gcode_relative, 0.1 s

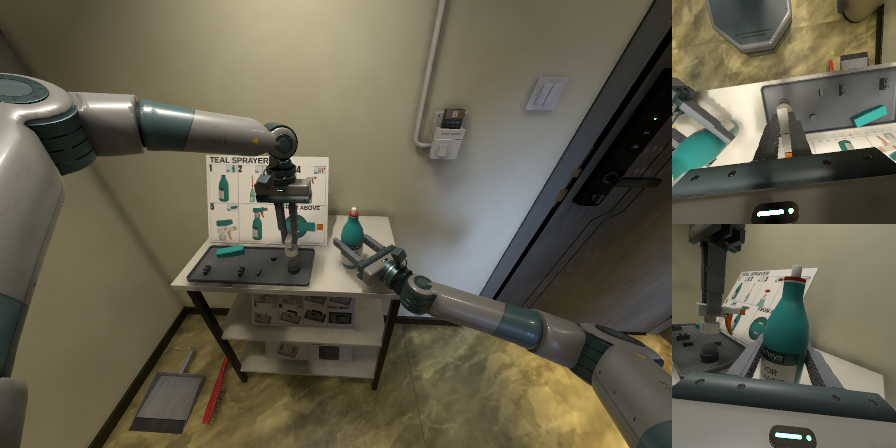R 677 -4 886, 77 64 0, 64 -77 -1, 67. L 620 156 924, -9 0 -100, 0 100 0, 17. Base. Head 3 35. Camera 143 4 1320, 81 4 -58, 5 -100 0

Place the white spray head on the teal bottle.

T1 G91 G1 X0.0 Y0.0 Z0.0 A0.0 B0.0 C0.0 S56.3
T2 G91 G1 X0.3 Y0.0 Z0.4 A0.0 B0.0 C0.0 S0.1
